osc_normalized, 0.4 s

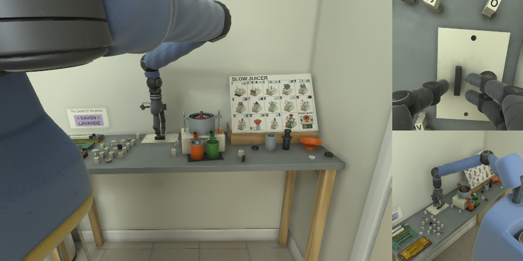R 865 7 53, 0 0 -100, 98 22 0, 26, tips 0 -25 177, 15 24 178, -15 24 178. Base. Camera -116 -451 426, 91 24 -33, 24 -97 -4

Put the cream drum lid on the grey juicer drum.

[0.001, -0.004, -0.104, 0.000, 0.000, 0.000, 0.65, 0.000, 0.000, 0.000, 0.000, 0.000, 0.000, 0.000, 0.000, 0.000, 0.000, 0.000, 0.000]
